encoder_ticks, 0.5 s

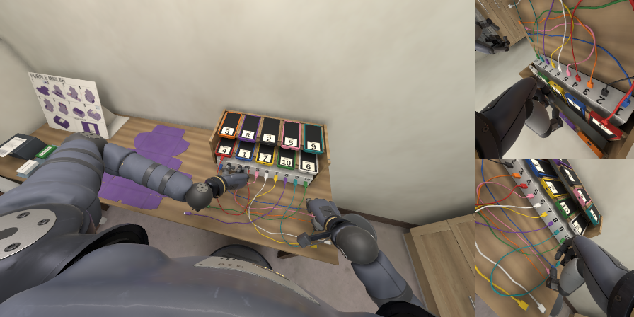R joints -19 39 -22 143 4 -74 25, 331 -200 109, 6 -12 -99, 95 30 2, 10, tips 17 29 106, 18 64 108, 7 43 74, -10 40 66, -22 39 60. L joints 60 48 -112 133 -22 -62 -9, 440 96 163, 96 13 -27, -1 91 42, 6, tips 17 -32 106, 18 -62 108, 6 -44 75, -10 -40 66, -21 -39 59. Torso joints 790. Base. Head 14 55. Camera 120 17 690, 56 14 -82, 24 -97 0
1829,2491,1803,3672,2089,1206,2327,10,17,29,106,18,64,108,7,43,74,-10,40,66,-22,39,60,2735,2589,777,3556,1797,1346,1950,6,17,-32,106,18,-62,108,6,-44,75,-10,-40,66,-21,-39,59,790,0,0,2048,2205,2674

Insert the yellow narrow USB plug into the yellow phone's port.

1574,2513,1899,3630,1999,1453,2432,10,17,29,106,17,65,108,7,43,75,-10,40,67,-21,39,60,2735,2589,777,3557,1798,1346,1950,6,17,-32,107,18,-62,108,6,-44,75,-10,-40,66,-21,-39,59,790,0,0,2048,2207,2673
